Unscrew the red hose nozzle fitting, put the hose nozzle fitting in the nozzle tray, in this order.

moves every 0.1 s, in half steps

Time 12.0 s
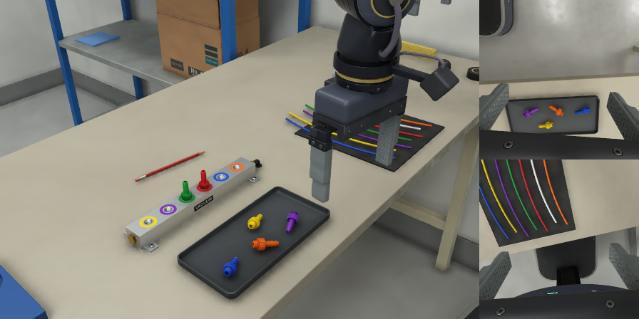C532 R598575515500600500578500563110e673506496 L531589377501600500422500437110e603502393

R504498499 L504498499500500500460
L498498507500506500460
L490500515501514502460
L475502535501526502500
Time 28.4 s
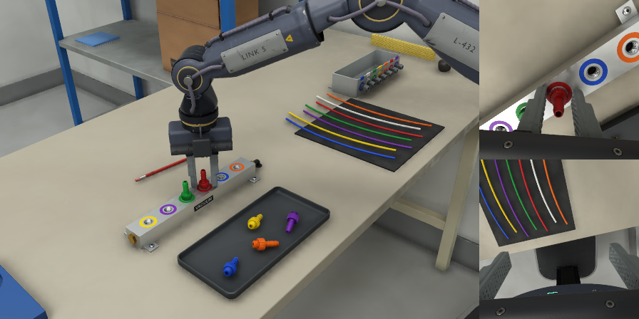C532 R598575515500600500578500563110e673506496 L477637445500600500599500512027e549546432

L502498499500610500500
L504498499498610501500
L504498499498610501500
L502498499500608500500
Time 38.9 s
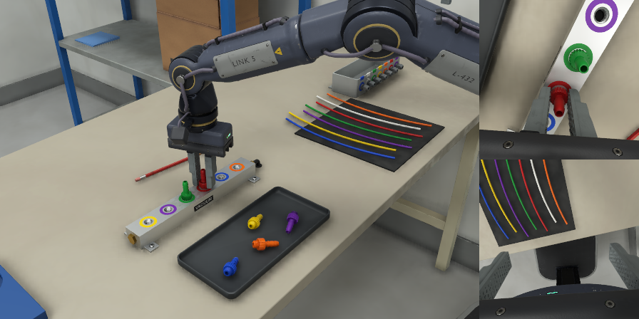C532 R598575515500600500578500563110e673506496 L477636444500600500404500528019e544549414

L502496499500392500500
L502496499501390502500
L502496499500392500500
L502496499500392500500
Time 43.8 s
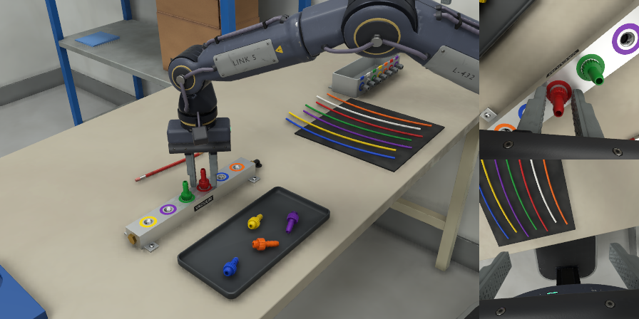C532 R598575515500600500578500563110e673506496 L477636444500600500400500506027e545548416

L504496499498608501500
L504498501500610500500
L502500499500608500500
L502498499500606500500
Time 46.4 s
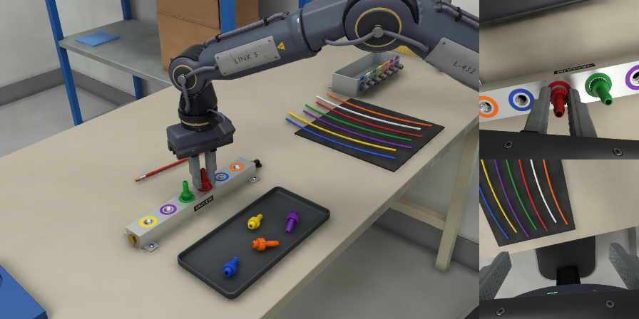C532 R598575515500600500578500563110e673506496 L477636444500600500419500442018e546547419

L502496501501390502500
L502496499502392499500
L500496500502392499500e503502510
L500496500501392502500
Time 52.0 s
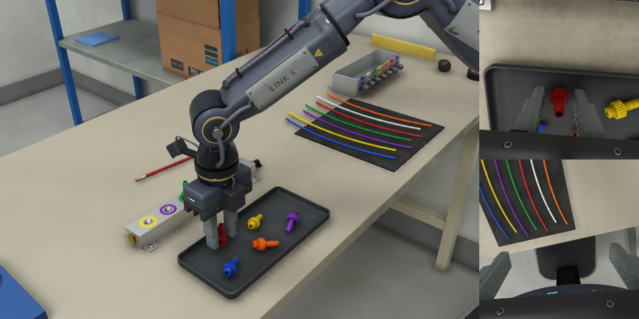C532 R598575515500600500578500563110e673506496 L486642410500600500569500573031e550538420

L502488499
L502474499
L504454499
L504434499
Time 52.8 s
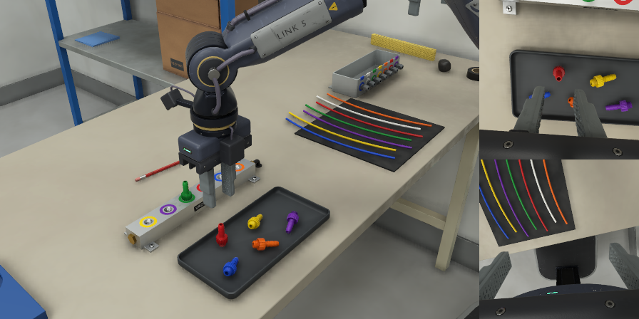C532 R598575515500600500578500563110e673506496 L487618410500600500569500573031e558527418

L504444499
L502464501
L502482499
hold
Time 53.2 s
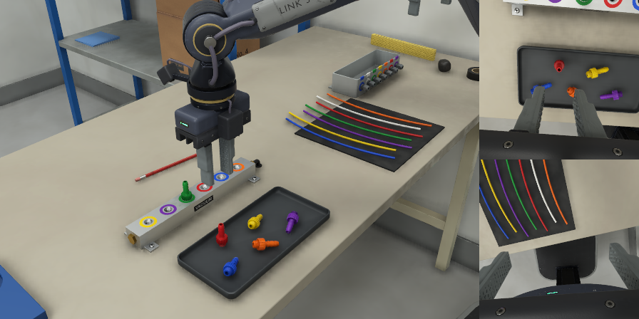C532 R598575515500600500578500563110e673506496 L487609410500600500569500573031e561525417

hold
hold
hold
hold
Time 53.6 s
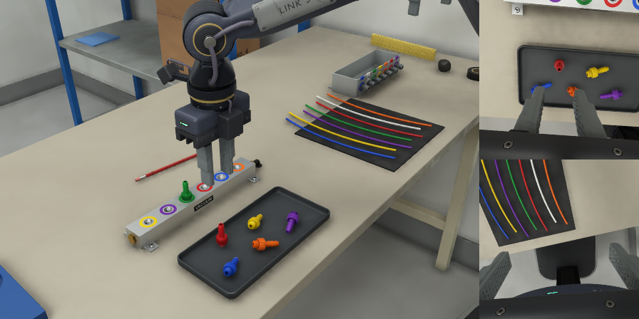C532 R598575515500600500578500563110e673506496 L487609410500600500569500573031e561525417

hold
hold
hold
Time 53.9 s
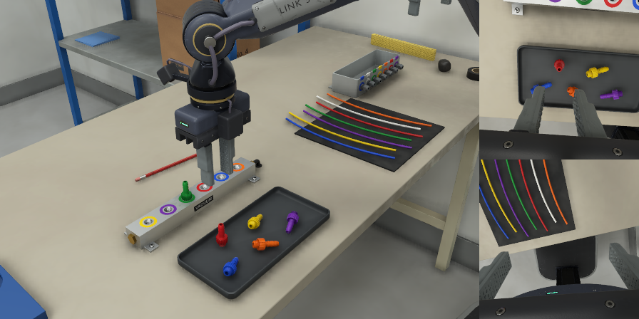C532 R598575515500600500578500563110e673506496 L487609410500600500569500573031e561525417

hold
hold
hold
hold
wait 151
done
